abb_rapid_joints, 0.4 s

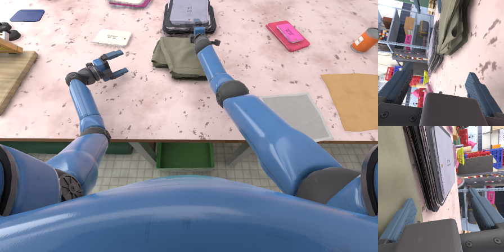R joints -14 57 28 -32 -13 -57, 914 -40 115, 96 11 -27, 27 3 96, 90. L joints 30 35 61 81 -78 -172, 713 330 90, 67 -73 -14, -10 10 -99, 90. Torso joints 490. Base. Head 0 64. Camera 93 0 645, 43 0 -90, 0 -100 0
T_ROB_R: MoveAbsJ [-13.7,57.2,28.0,-31.6,-13.1,-57.1], vmax, fine, tool0;
T_ROB_R: g_MoveTo 89.8;
T_ROB_L: MoveAbsJ [29.8,34.6,60.9,80.6,-78.0,-172.1], vmax, fine, tool0;
T_ROB_L: g_MoveTo 89.8;
Set_torso [490.1];
Set_base [0.0,0.0,0.0];
Set_head [0.0,64.2];

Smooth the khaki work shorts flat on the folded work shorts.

T_ROB_R: MoveAbsJ [-13.6,60.8,17.6,-58.3,-8.2,-29.9], vmax, fine, tool0;
T_ROB_L: MoveAbsJ [29.8,34.8,60.5,80.6,-77.9,-172.2], vmax, fine, tool0;
Set_base [0.1,0.0,0.0];
